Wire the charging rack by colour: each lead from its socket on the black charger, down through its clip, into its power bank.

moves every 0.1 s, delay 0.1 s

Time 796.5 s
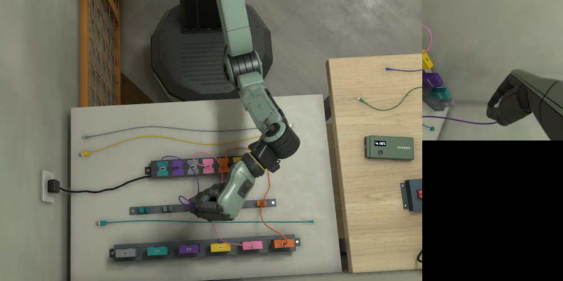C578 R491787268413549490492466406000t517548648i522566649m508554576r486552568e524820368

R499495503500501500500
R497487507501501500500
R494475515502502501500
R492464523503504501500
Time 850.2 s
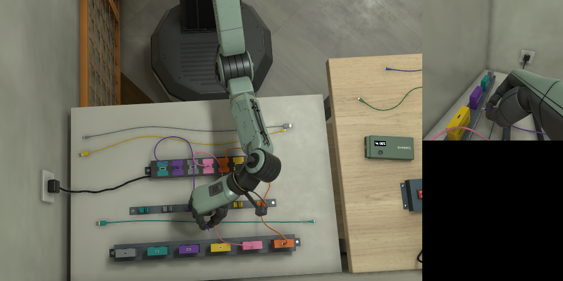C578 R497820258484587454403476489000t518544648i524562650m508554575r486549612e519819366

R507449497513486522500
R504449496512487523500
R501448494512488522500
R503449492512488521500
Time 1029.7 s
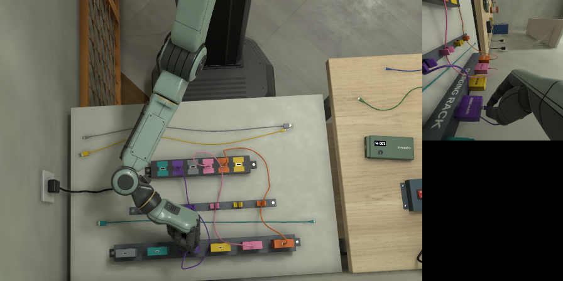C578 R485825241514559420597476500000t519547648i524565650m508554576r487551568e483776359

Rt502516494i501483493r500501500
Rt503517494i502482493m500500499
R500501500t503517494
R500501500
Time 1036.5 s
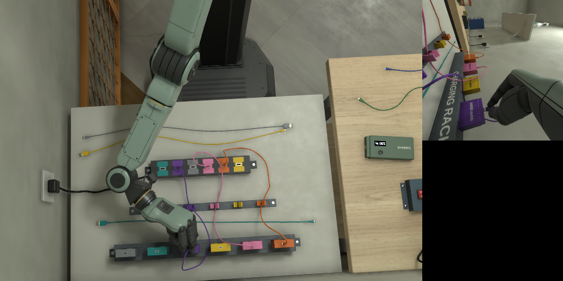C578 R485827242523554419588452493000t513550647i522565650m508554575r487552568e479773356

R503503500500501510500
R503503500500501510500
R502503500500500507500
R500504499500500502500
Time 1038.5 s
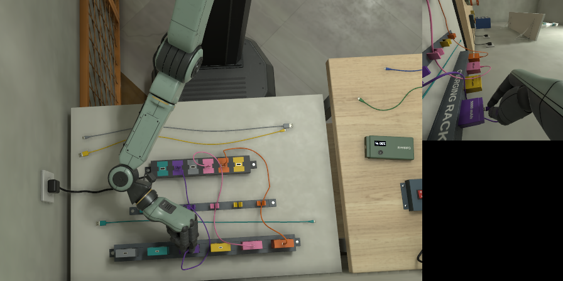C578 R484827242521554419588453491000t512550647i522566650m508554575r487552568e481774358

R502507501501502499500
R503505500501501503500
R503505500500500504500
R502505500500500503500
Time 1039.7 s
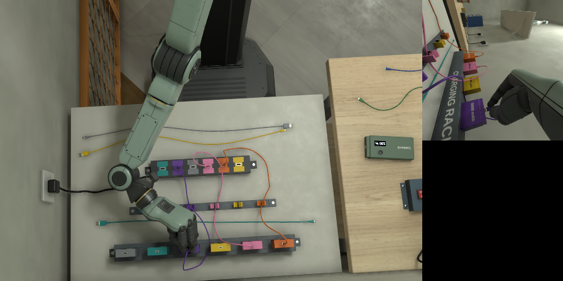C578 R484828242524553419584447491000t511552646i522566651m508554575r487552568e479773356

R500504500501501503500
R502504500501501505500
R502504500500500505500
R501504500500500504500
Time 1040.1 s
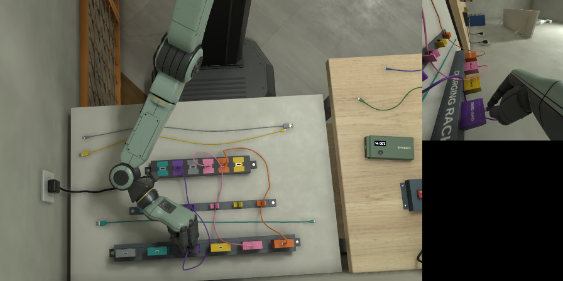C578 R485828242521554418587452490000t511552646i522566651m508554575r487552568e481775358

R500504499501500501500
R499505499501500499500
hold
R499504500
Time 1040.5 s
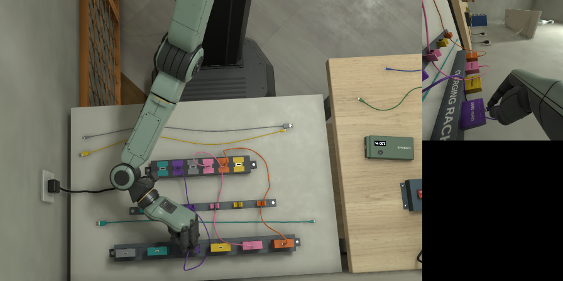C578 R485828242521554419587452490000t511552646i522566651m508554575r487552568e481775358

hold
hold
R498505500501500495500
R498506500501500491500
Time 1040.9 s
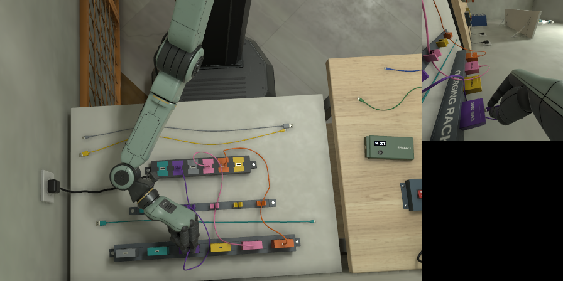C578 R485828242523554419585449490000t511552646i522566651m508554575r487552568e480774357

R499506500501500496500
R501505500501500502500
R502505500501500503500
R502505500501500503500
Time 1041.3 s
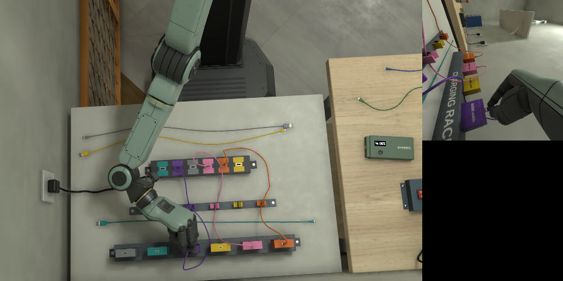C578 R485828242524553419584447490000t511552646i522566651m508554575r487552568e480774356

hold
R500505500501500500500
R498505500501500497500
R496506499501500495500
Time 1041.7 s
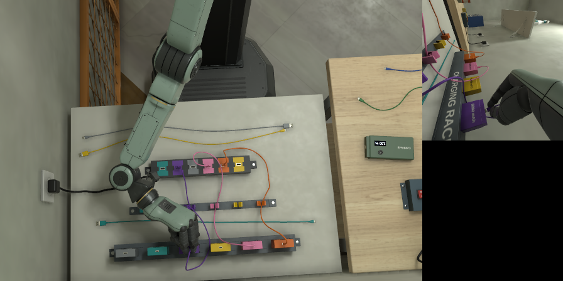C578 R485828242524553419584447490000t511552646i522566651m508554575r487552568e479773356

R496506499501500494500
R496505500501500494500
R496505499501501496500
R498505499
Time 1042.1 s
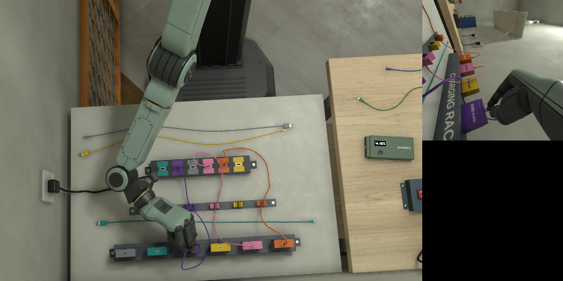C578 R484828242529551419579440490000t511552646i522567651m508554575r487552568e476770352

R501505500501500503500
R503505501501500506500
R503505500501500505500
R502504500500500503500
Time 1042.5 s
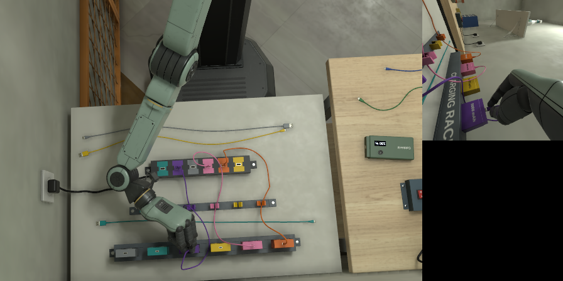C578 R484828242526553419582444490000t511552646i522567651m508554575r487552568e478772355

R500505500
R499505500501500499500
hold
hold
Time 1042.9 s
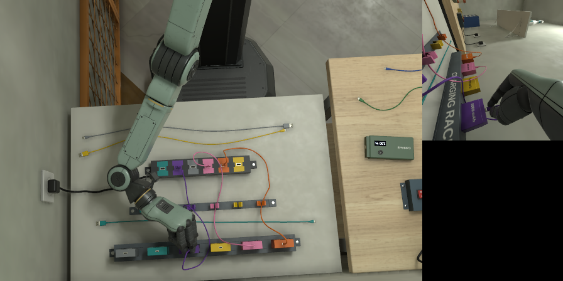C578 R484828242526552419582444490000t511552646i522567651m508554575r487552568e478772354

R500504500501500502500
R500503499500500503500t510512496i503480492
R500503499500499504500i503481493
R500502500500498506500t510511497i503482493
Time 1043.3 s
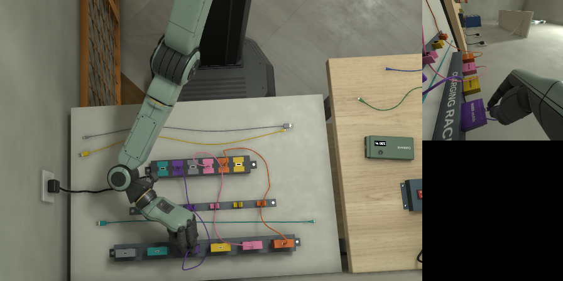C578 R484828242525553419584447491000t511552646i522567651m508554575r487552568e479773355

R500501500500498507500t510510497
R500500499501498506500
R500500499501498506500t509510497i502483494
R500501499500499505500
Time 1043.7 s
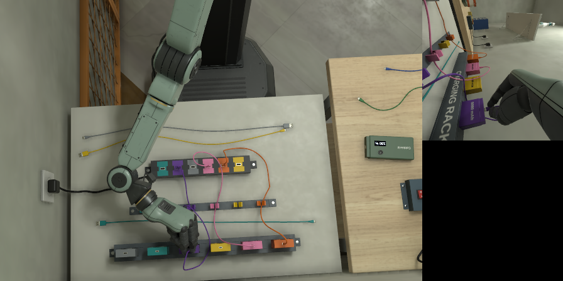C578 R484827242522556420589455494000t512551647i522566651m508554575r487552568e480774356

R500501499500499503500
hold
hold
hold
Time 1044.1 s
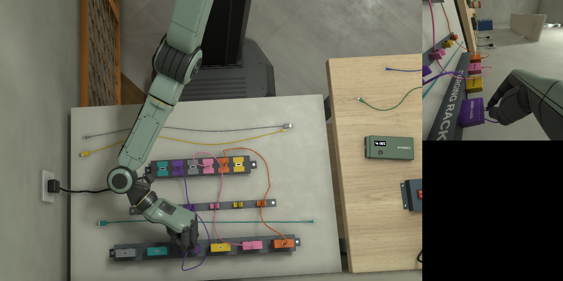C578 R484827242522556420590458495000t512550647i522566651m508554575r487552568e480774356

Rt508510498i502486495
R500501501t508509498i502487495
Rt508508498
R500502501i502488496
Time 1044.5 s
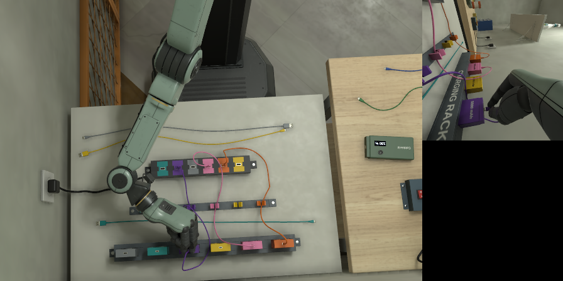C578 R484827242521556420590458495000t512550647i522566651m508554575r487552568e480774357

R500502501t508508498
Rt508508498
hold
Rt508507498i502489496
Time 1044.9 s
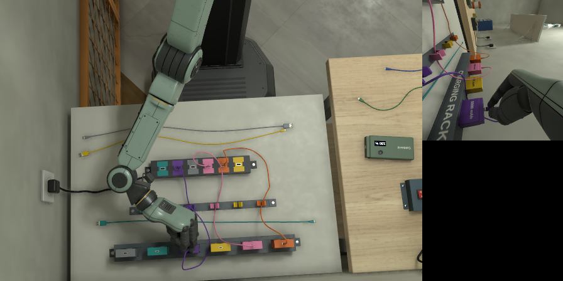C578 R484827242521556420590458495000t512550647i522566651m508554575r487552568e480774357

hold
hold
Rt507506499i501491497
Rt507505500m500500501
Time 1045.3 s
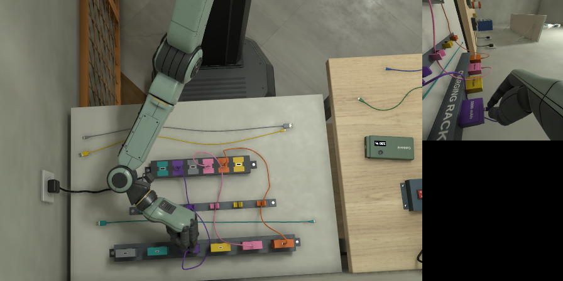C578 R484827242521556420590458495000t513549647i522566651m508554575r487552568e480774357

Rt507504500i501492498r500500501
Ri501493498m500500502
Rt507504499m500500503r500499502
Rr500499502
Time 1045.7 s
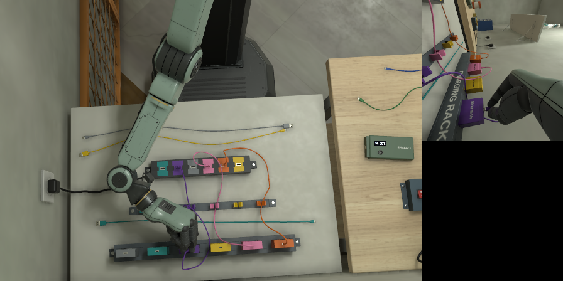C578 R484827242521556420590458495000t513549648i522566651m508554578r487551569e480774357

Ri501493498m500499503r500499502
Rt507504500r500499502
hold
R500501500m500500501r500500502
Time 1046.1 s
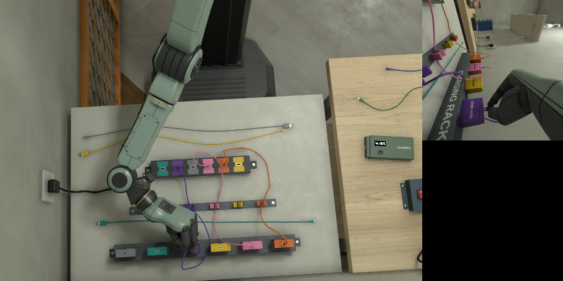C578 R484827242521556420590458495000t513548648i522566651m508553580r487550571e480774357

hold
R501501499m500500501r500500501
hold
Rm500500501
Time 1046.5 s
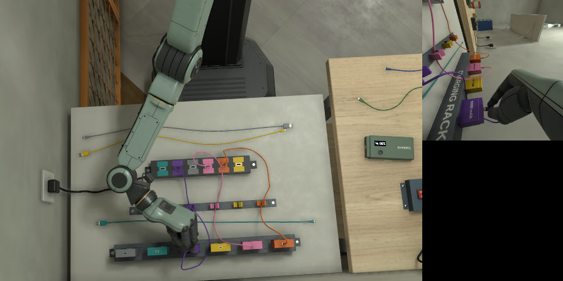C578 R484827242521556420590458495000t514548648i522566651m508553582r487550573e480774357

hold
hold
hold
R501500500
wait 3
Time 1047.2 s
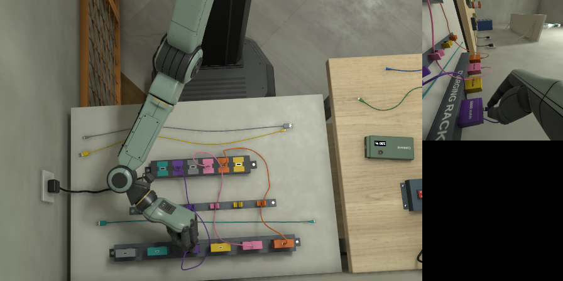C578 R484827242521556420590458494000t514548648i522566651m508553582r487550573e480774357

hold
R500500500
hold
hold
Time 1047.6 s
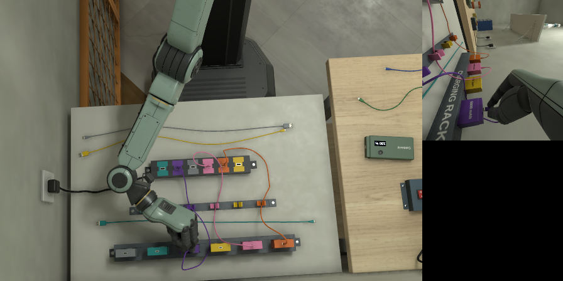C578 R484827242521556420590458494000t514548648i522566651m508553582r487550573e480774357

hold
R501500499502499502500t506508498i501490497
R501500498505498504500t506512496i502486495m500500498r500500498
R501500498507497504500m500500497r500501497
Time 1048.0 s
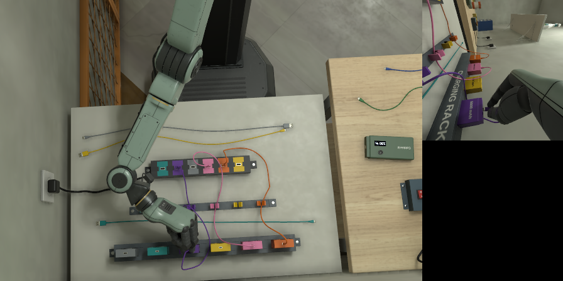C578 R484827242521560422592461494000t514548648i522565651m508553582r487550572e480774357

R501500498507497504500m500500496
R501500498506497504500m500500497r500501497
R500500499506497504500
R500500499507497504500m500501498
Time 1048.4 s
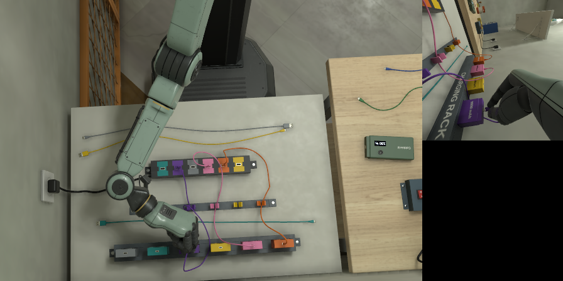C578 R485826241521567429594466495000t513548648i522565651m508553578r487551569e480772353

R500500499506498504500
R500500499504499502500
hold
hold
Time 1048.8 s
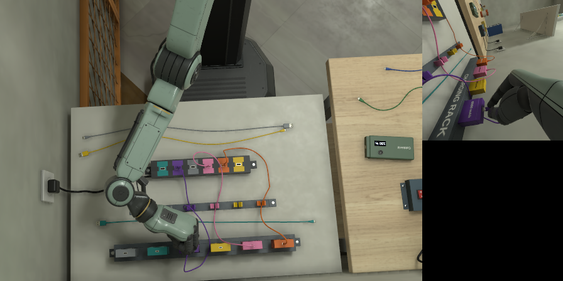C578 R485826241520573434595470495000t513548648i522565651m508554576r487551568e480771352

hold
R499501501498501499500t507515496i502484494r500501499
R499502501496503497500i503483494
R499502501496503496500t507515495
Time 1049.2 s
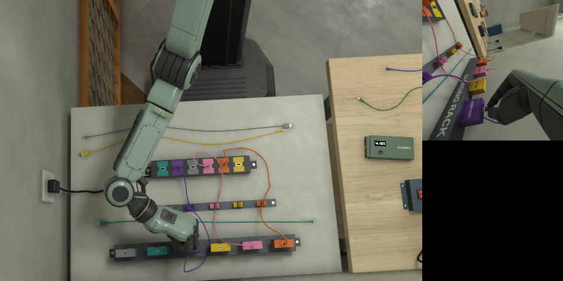C578 R485826242520571432595468495000t513549648i522565651m508554576r487552567e480772353

R499502502496503496500
R499503502495504497500
R499503501495504497500
R499503501496503496500
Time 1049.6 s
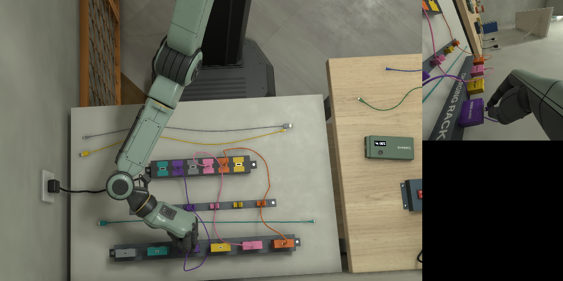C578 R485826242520565426593463492000t513550648i523565651m508554576r487552567e481774356

R499503501496503496500
R500503501495503496500
R500503500495504496500
R500502500496504496500
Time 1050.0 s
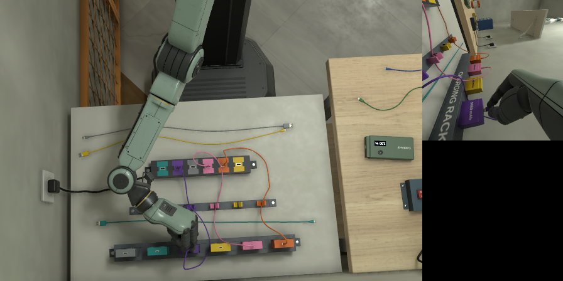C578 R485827242520558421590457491000t513550647i523565651m508554576r487552567e481775358

R500502500496503497500
R500502500497502498500
hold
hold
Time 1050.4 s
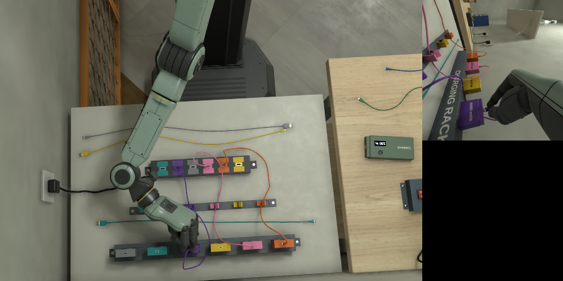C578 R485827242520555419588453490000t513550647i523565651m508554576r487552567e482776360

Rt508513496i502484494
Rt507510498i501487496
Rt507508498i500489496
Rt507506499i500490497
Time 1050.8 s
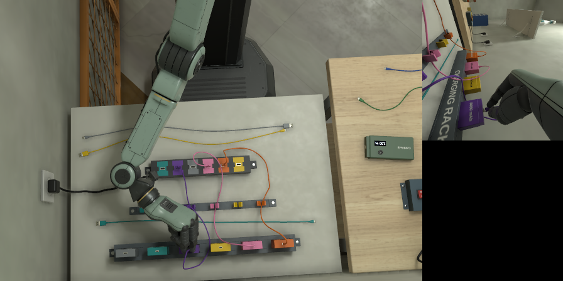C578 R485827242520554418588453490000t513549648i522565651m508554576r487552567e482776360

Ri501491497
Rt507506499m500500501r500499501
Rm500500502r500499502
Rm500499503r500499503
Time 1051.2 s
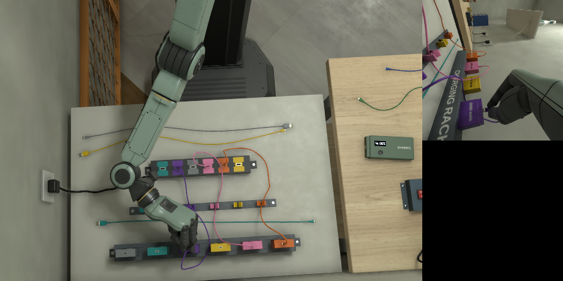C578 R485826242520554418588453490000t512547648i522563650m508554577r487551568e482776360

Rr500499503
Ri501494498m500500502
Rm500500502r500499502
R500502500502500500500
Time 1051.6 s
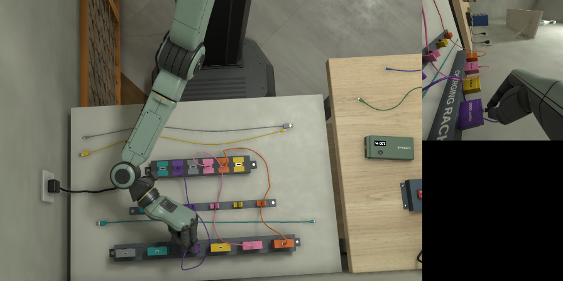C578 R485826242520554418588453490000t512547648i522563650m508553580r487550571e482776360

R501502499
R501502499502501500500m500500501
R501502499503501500500t507507499r500500501
R501502499503501500500
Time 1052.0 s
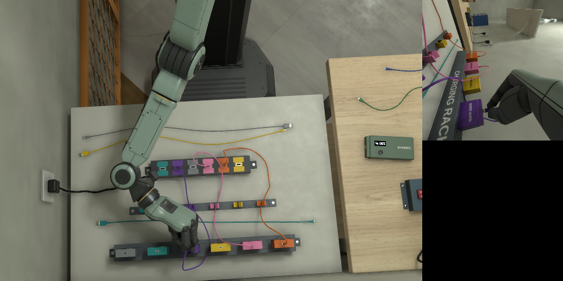C578 R485826242519557420588454488000t512547648i522563650m508553581r487550572e482776360

R501502499503500500500
hold
R500503499502501499500
R500502499503501499500
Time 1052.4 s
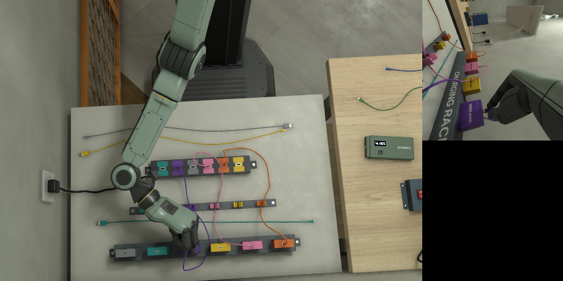C578 R485826242519559422588454486000t512546649i522562650m508553581r487550573e483776360

R501502500503500500500
R501503500503500500500
hold
hold
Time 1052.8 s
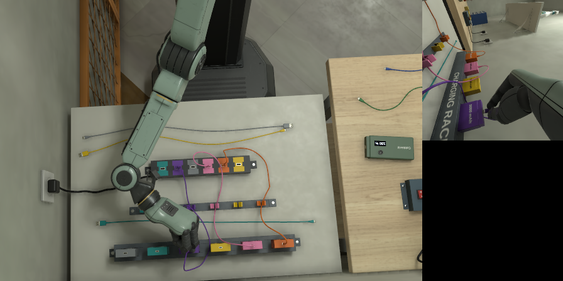C578 R485826242519562424587454484000t512546649i522562650m508553581r487550573e483776360

R500502499502501500500
R500502499504501500500
R500502500504501501500t508509499m500500501
R500502500504501501500
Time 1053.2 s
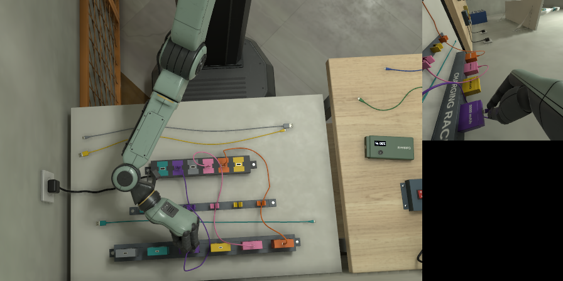C578 R485826242518565426587455482000t512546649i523562650m508553581r487550573e483776360

R500502499503500500500
R500503499503500500500
R500503499504501500500
R501502499504501501500
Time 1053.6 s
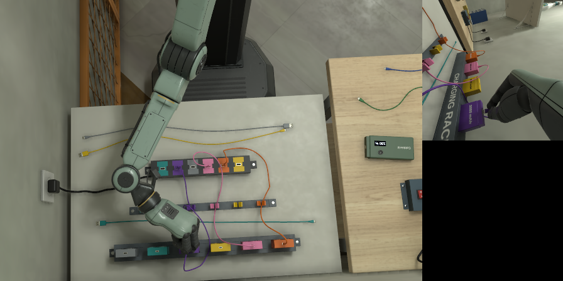C578 R485826242517569429588457479000t512546649i523562650m508553582r487550573e483776360

R501502500504500501500
R500502500503500500500
R500503499
hold
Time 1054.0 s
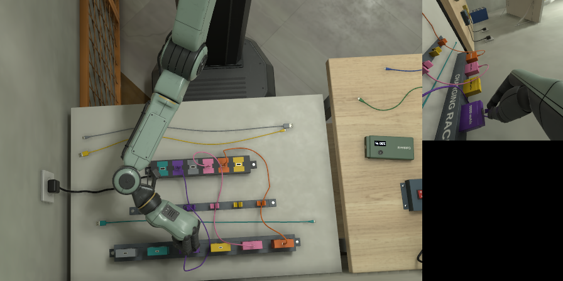C578 R485826242516571432588458477000t512546649i523562650m508553582r487550573e483776359

hold
hold
R501503500502501500500
R501503500504501500500
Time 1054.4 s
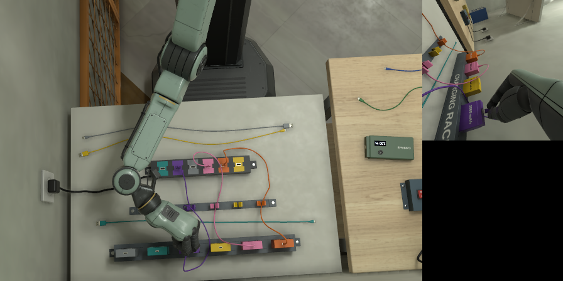C578 R485826242516572433588458476000t512546649i523562650m508553582r487550573e484776359

R501502500504501500500
R501502499503502500500
R501503499503502500500
R501503500504501501500
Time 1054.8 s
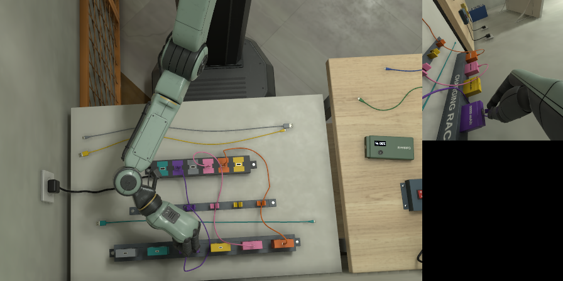C578 R486826242515575435587459473000t512546649i523562650m508553582r487550573e484776359

R500502500504501501500
R500502499504501500500
R500503499503501500500
R500503500503501500500
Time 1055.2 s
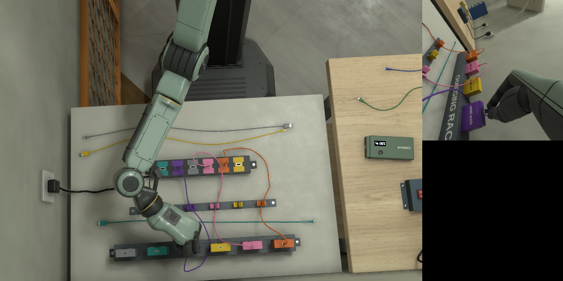C578 R486826241513578439587462469000t512546649i523562650m508553582r487550573e484776358

hold
R501503500501501500500
hold
hold
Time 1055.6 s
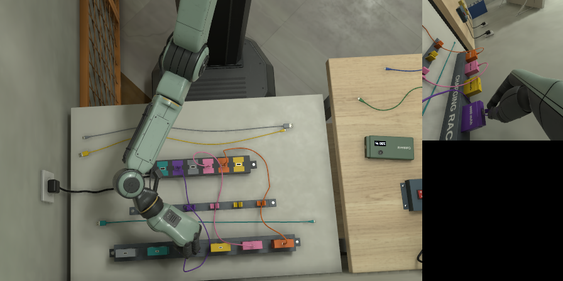C578 R486826241512579441587463468000t512546649i523562650m508553582r487550573e485776359

R500503501501498499500t508511498i501492498
R500503501501497499500t508512497i501491497m500500498r500500499
R499504501500497500500m500500497r500500498
R500503501500497500500m500500497r500501497
